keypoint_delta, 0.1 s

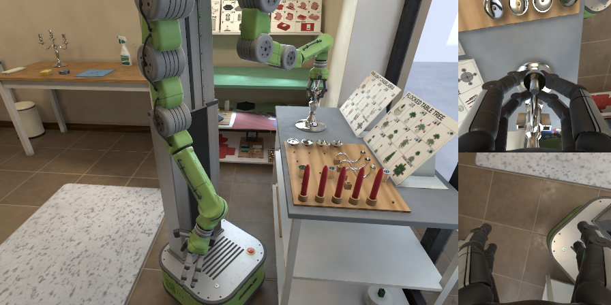R -149 808 639, -38 92 -13, -14 8 99, 126, tips 18 -74 147, 18 74 147, -18 74 147, -18 -74 147. L 443 447 1374, 1 100 -1, -97 1 26, 6, tips 18 11 146, 18 -11 146, -18 -11 146, -18 11 146. Base. Camera 1379, 0 49 87, 100 1 0

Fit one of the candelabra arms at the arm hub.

R500500500t500500500i500500500m500500500r500500500 L500500500496500501505500499t500502500i500498500m500498500r500502500 B500500500
